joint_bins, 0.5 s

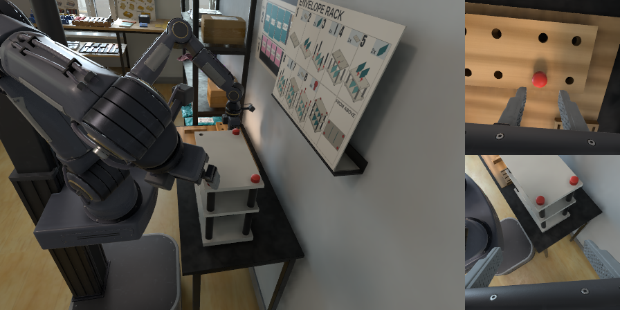R joints 39 -16 -7 94 18 98 -108, 263 -372 446, 27 52 -81, 89 -46 0, 110. L joints 19 43 16 93 -41 50 21, 501 274 105, 0 0 -100, 1 -100 0, 42. Torso joints 517. Base. Camera 250 -751 772, 21 78 -59, 98 -19 9

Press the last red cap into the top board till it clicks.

128 128 128 128 128 128 128 255 130 135 124 127 125 121 128 98 128 128 128 128
